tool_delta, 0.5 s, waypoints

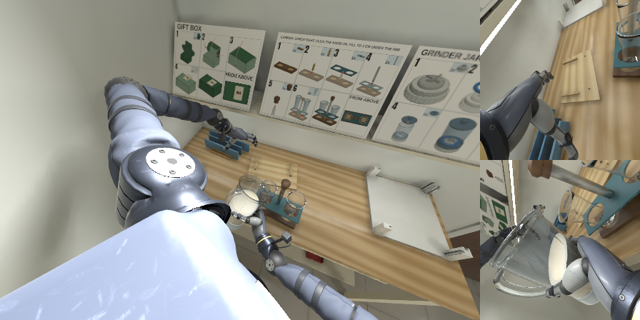R 4 597 269, -82 -23 53, 40 43 81, 96, tips 13 -7 123, 19 110 120, 3 107 125, -14 106 122, -30 103 103. L -1 591 569, 0 100 0, -98 0 -19, 96, tips 15 36 106, 21 -130 107, 4 -131 108, -13 -131 105, -31 -124 85. Base. Head 55 50. Camera 775, 0 77 64, 100 0 0

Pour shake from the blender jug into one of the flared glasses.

R500508520503514523490t500534501i501481505m502482501r502490502l499497502 L501500499500500500500t501500500m500500500r500500499l500499499 B500500500 E499500
